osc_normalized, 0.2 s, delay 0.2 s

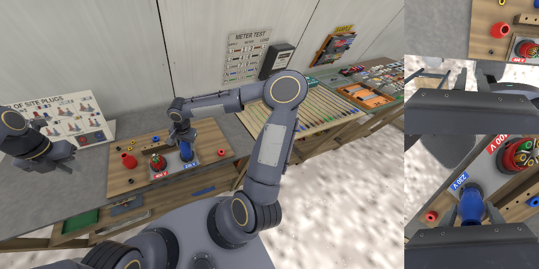R 408 -71 139, 0 0 -100, 62 79 0, 63. L 368 317 249, 1 0 -100, 1 -100 0, 21. Base. Camera 43 -25 678, 58 -21 -78, -34 -94 0

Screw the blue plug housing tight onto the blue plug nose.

[0.000, 0.004, -0.004, -0.001, 0.001, 0.004, 0.58, 0.000, 0.000, 0.000, 0.000, 0.000, 0.000, 0.62, 0.000, 0.000, 0.000]
